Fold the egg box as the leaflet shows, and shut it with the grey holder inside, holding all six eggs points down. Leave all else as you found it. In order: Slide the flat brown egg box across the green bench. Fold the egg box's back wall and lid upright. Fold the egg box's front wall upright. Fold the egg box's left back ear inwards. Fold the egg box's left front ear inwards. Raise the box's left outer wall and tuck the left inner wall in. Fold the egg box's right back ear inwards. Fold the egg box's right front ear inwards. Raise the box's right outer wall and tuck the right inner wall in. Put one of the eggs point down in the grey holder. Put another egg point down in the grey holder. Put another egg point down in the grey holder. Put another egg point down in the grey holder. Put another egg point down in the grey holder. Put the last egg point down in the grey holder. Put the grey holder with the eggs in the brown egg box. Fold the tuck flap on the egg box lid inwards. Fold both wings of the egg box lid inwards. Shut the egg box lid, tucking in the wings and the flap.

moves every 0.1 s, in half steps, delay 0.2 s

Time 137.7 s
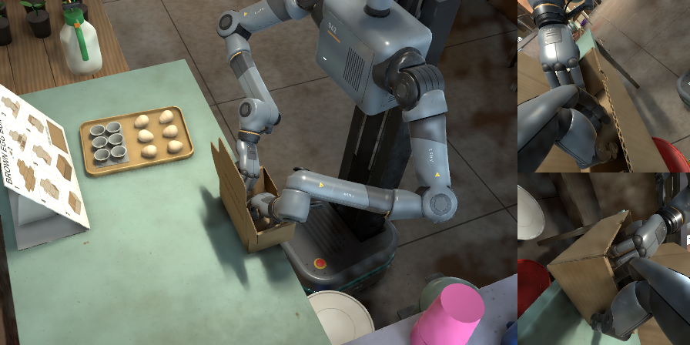C550 R498814504450584479539500408026t517527623i526570625m506568624r486566621e492762621 L518821475489599494552501415030t517476623i526429625m506429625r485429621e621771459

L496504496501500499500t495509501
Ri500498500
Lt498507501i500500501
Ri500498500 Lt502499500i500498501
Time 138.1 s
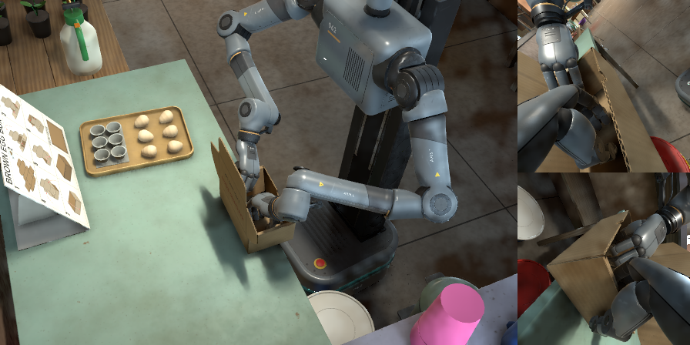C550 R498815503450584479539500408031t517523624i526571625m506570624r485571621e492762622 L518821475490599493552499415034t513481624i526431624m506429625r485429621e621771459

Rt500501499 Lt503498500
L503506497t504497499i500497500
R500502500 L504520496501502501500t504496499
R503500503t500501500 L505532494t505496500
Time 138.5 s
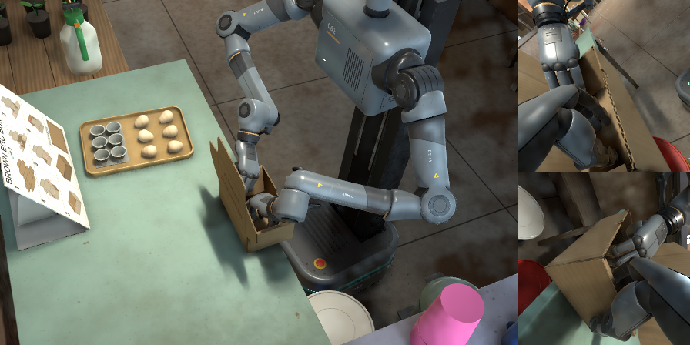C550 R498814503450584479539500408031t517523624i526571625m506570624r485571621e492762622 L517820475490599494552500415035t513482624i525431625m506429625r485429621e621771459

L505536494t504495500i500498500
Ri500497499 L505536494i500501500m500501499
Lt503492499i500504500m500502499
R496504496 Lt503487498i499507499m500504499
